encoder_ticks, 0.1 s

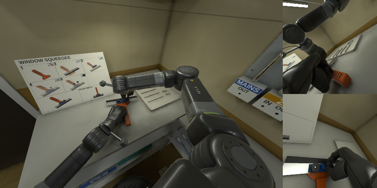R joints 97 49 -100 107 52 -93 110, 530 -285 835, 0 0 -100, 65 -76 1, 6, tips 17 39 122, 22 52 121, 4 68 126, -10 41 57, -21 40 52. L joints 47 7 -70 105 10 -39 32, 421 -219 830, 32 -53 -79, -40 67 -62, 0, tips 21 -44 80, 17 -51 125, 6 -44 74, -10 -40 66, -22 -39 60. Torso joints 208. Base. Head -39 36. Camera 124 -55 1300, 55 -50 -67, -62 -78 8
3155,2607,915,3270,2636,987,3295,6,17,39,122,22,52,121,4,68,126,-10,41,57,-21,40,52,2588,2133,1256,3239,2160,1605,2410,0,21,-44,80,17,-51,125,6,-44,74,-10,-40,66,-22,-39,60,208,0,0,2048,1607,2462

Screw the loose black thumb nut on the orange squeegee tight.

3155,2607,916,3268,2642,983,3294,0,20,73,102,21,45,118,4,34,108,-11,42,56,-21,41,51,2584,2134,1251,3225,2159,1603,2408,0,22,-44,80,18,-44,122,6,-44,75,-10,-40,66,-22,-39,60,208,0,0,2048,1607,2462
